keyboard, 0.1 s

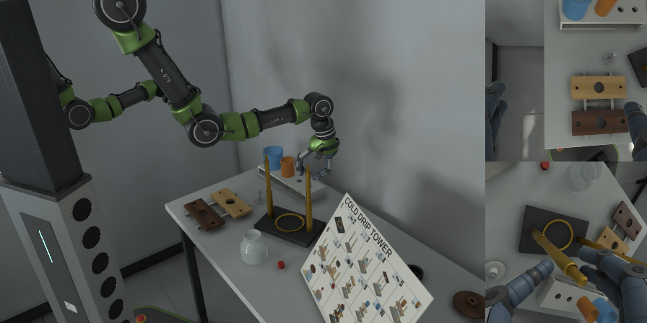R 145 715 1178, -41 91 12, -87 -42 25, 27, tips 0 -22 146, 12 21 147, -12 21 147. L -237 692 1502, 39 91 11, 43 -7 -90, 126, tips 0 75 145, 12 -74 147, -12 -74 147. Base. Camera 1690, -5 48 87, 100 10 0

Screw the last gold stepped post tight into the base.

R> q3
